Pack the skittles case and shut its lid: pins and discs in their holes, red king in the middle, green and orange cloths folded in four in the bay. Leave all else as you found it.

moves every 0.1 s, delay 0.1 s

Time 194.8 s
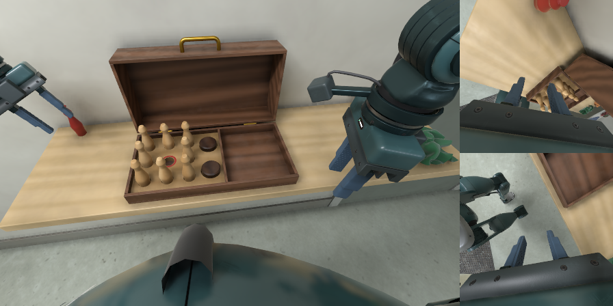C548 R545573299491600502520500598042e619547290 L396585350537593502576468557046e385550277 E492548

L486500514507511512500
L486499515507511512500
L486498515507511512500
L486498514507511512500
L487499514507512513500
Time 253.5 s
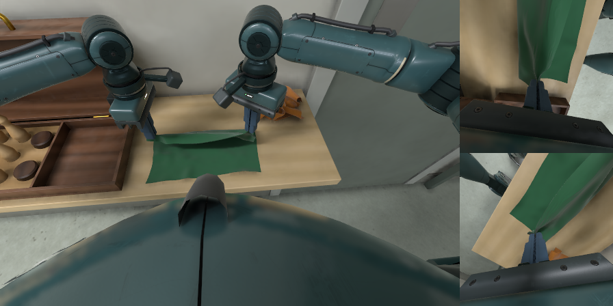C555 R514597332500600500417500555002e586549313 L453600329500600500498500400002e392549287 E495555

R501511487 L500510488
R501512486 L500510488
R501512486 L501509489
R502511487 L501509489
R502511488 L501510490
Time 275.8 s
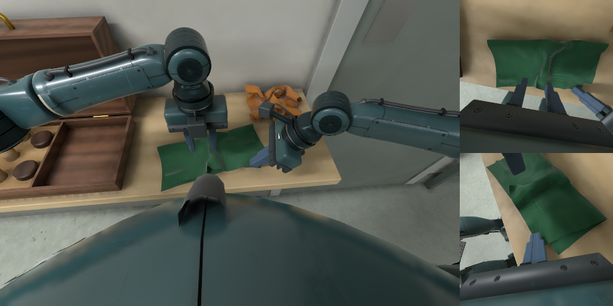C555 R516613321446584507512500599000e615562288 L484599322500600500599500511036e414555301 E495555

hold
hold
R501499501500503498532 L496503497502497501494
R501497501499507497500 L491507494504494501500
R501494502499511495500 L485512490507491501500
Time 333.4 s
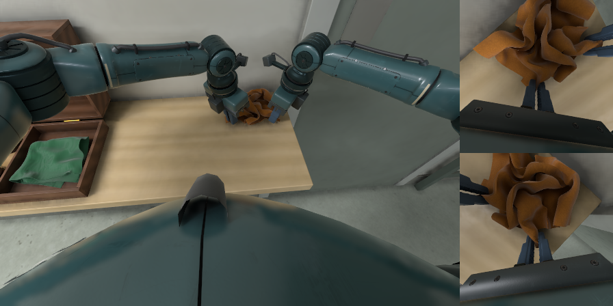C555 R533613359483598512557500582009e599556304 L501614357515598515571500429006e433545308 E495555

R500500500500500500495
hold
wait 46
R500496499 L499496499
R500490498500499500500 L498490498500501500500
R499483498500497500500 L497483497500502500500e494486500
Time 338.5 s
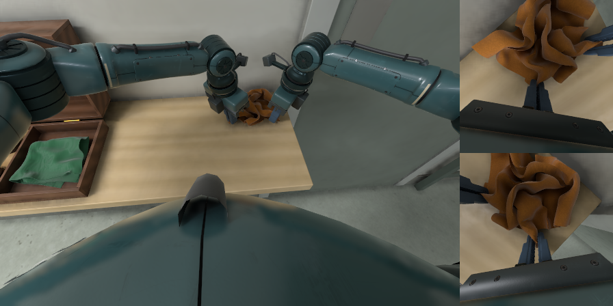C555 R533612359483598512557500582008e600555304 L501613357515598515571500429003e432544308 E495555

R499479497500497500500 L497479497500503500500e494485500
R499477496499497500500 L497477497500504500500
R499477496499497500500 L496478496500504500500
R498477496500496500500 L495478495500503501500
R498478495500496500500 L494478494500503500500
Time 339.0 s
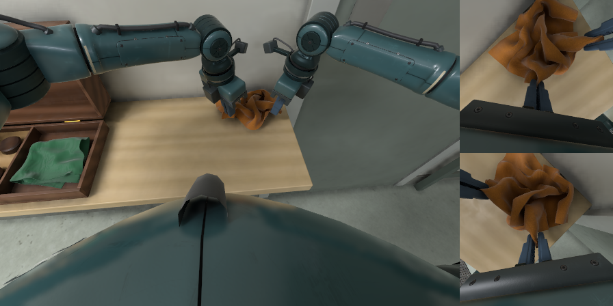C555 R533601357482598511552500585008e601551305 L499602355516598514566500425003e428538307 E495555

R497476493500496500500 L491475492500504500500
R495474490500495501500 L488474489500506499500
R493473487500494501500 L486472486500507499500
R492473486500493501500 L484473485500506499500e478485492
R491473486500493501500e501488501 L484473485501506499500e477484490
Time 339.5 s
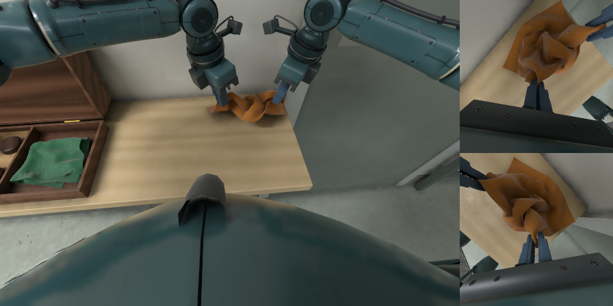C555 R530588352480597510544500590008e601547305 L494588349518597513559500419003e418531304 E495555

R492474485500493501500 L484474484501506499500
R492473486500494502500 L484473484500507499500
R492473486500494502500 L484473484500507499500
R491474486500494501500 L484473484500506499500
R491474485501493501500 L483473484500506499500
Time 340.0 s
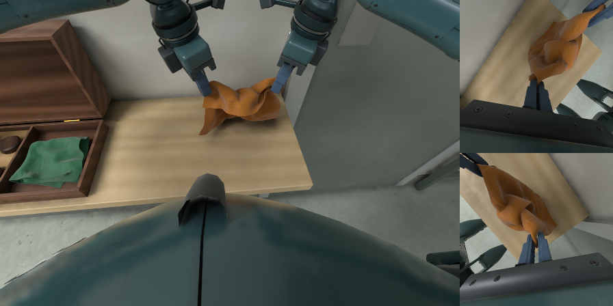C555 R526573345476597508533500594008e601540306 L485574341522597513549500413003e407525298 E495555

R491474485501494501500 L483474484500506500500
R491474485500494501500 L484474484500506500500e483489487
R489473485500494500500 L484474484500506500500e485488487
R488474484500495500500 L483474484500505500500e484490486
R488474483500495500500 L483474483500505500500e485491486
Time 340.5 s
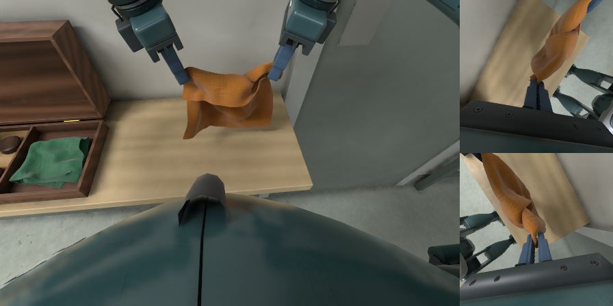C555 R520560336475597506522499598008e598535308 L477560332524596511540501408003e398519291 E495555

R488474483499495500500 L483473483500505500500
R488474484499495500500 L483474483499505500500
R488475485500496500500 L483475484499505500500
R490479487500496500500 L486480487500504500500
R492485490500497500500 L491485490500503500500
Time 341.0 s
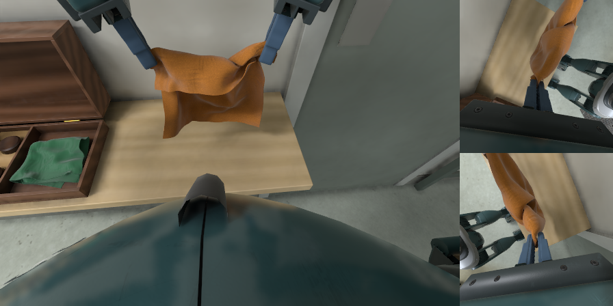C555 R514546328474597504514500599008e592528310 L468546324525596509531500405003e391516285 E495555

R496492496 L495492496
R499498499
hold
hold
R500500500
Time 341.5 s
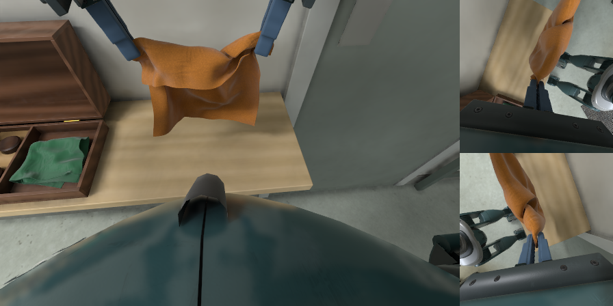C555 R513543326474597503512500599008e591526311 L466543322525596508530500404003e391515284 E495555

hold
hold
hold
hold
hold
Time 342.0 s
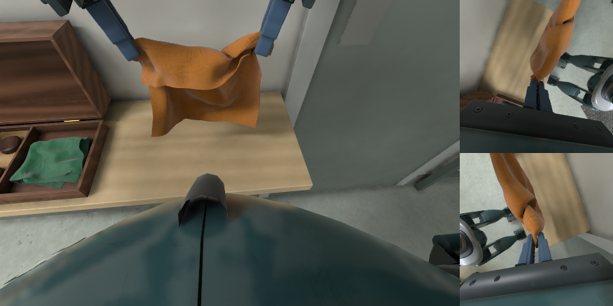C555 R513543326474597503512500599008e591526311 L466543322525596508530500404003e391515284 E495555

hold
hold
hold
hold
hold
